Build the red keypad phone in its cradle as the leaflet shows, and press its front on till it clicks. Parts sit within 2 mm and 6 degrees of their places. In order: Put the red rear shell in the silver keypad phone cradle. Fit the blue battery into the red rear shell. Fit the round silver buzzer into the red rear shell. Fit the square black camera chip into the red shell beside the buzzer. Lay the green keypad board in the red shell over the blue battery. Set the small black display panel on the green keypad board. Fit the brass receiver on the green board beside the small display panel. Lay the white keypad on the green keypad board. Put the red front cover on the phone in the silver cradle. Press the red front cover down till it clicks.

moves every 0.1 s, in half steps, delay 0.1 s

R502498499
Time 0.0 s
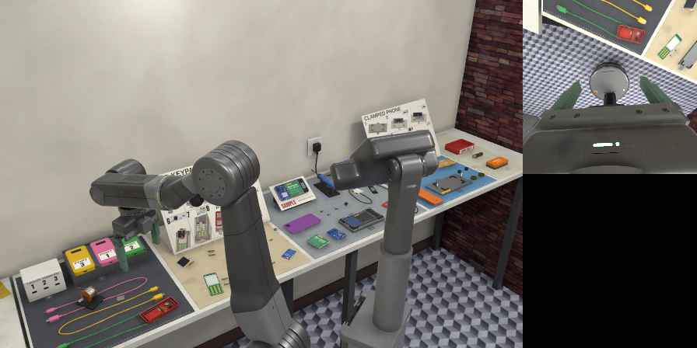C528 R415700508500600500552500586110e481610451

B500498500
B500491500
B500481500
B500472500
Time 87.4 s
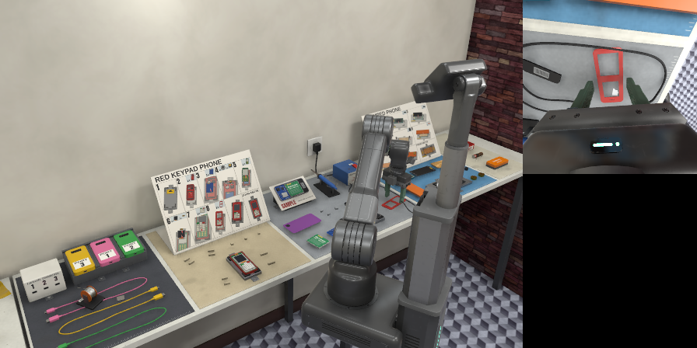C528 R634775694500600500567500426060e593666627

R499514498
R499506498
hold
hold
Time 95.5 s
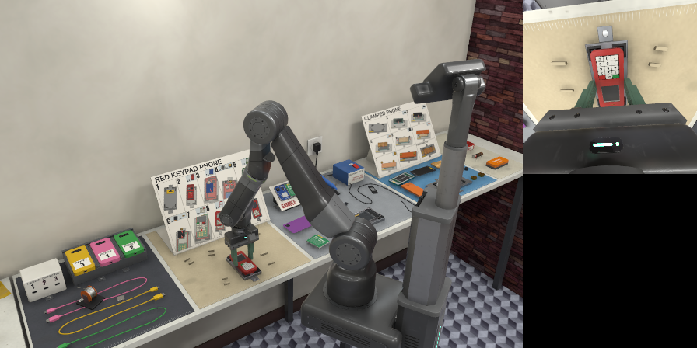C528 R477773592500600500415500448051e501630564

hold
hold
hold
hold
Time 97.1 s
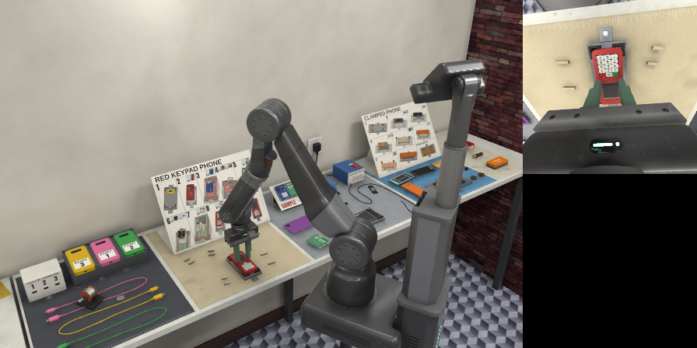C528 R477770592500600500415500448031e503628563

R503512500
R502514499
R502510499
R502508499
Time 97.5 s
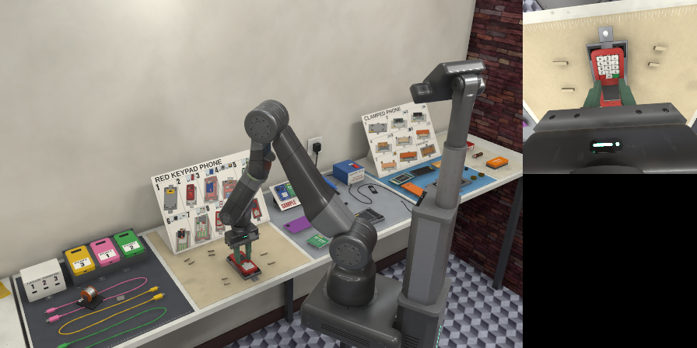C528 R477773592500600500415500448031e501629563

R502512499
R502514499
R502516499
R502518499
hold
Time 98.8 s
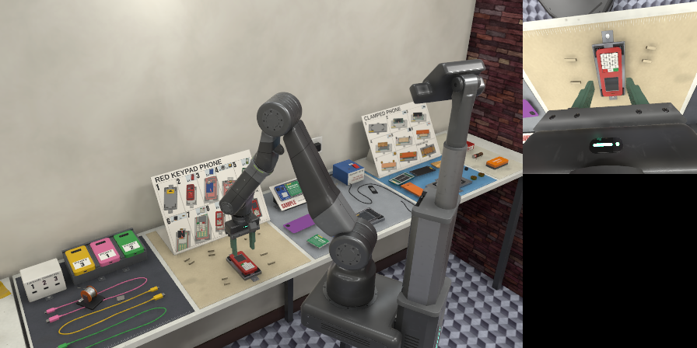C528 R478762592500600500415500448059e510623559

R521434488500500500503
R517454489
R512470493
R505484496
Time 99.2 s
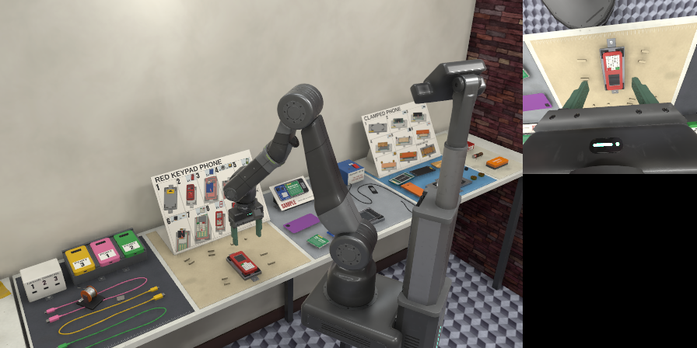C528 R482747589500600500415500448080e523615553

R502494499
hold
hold
hold
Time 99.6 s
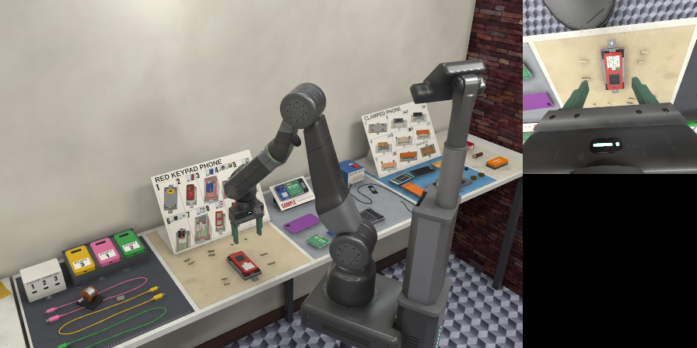C528 R482746589500600500415500448080e525614552

hold
hold
hold
hold
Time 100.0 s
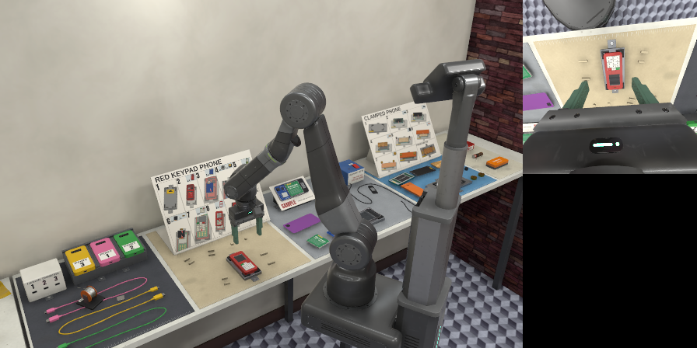C528 R482746589500600500415500448080e525614552

hold
hold
hold
hold
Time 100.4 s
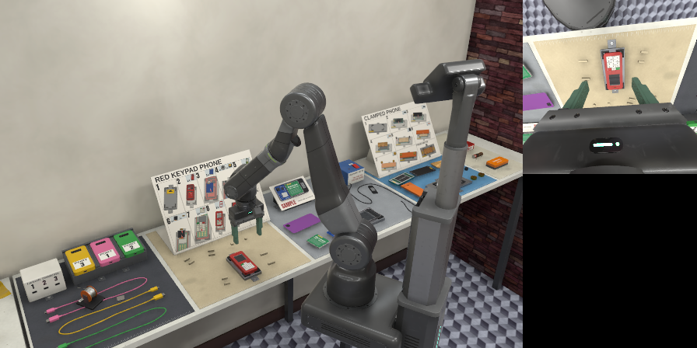C528 R482746589500600500415500448080e525614552

done
